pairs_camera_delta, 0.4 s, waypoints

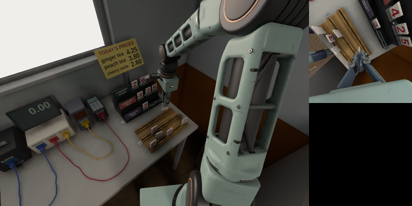R 57 -1 734, 0 67 75, -35 -70 62, 4. Base. Head -5 48. Camera 665, 0 -67 -74

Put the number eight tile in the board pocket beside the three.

position x=-13 y=-12 z=+16 rotation rx=+0.3 ry=+26.6 rz=+29.9 grip=-4 | base forward=+0 left=+0 turn_left=+0.0
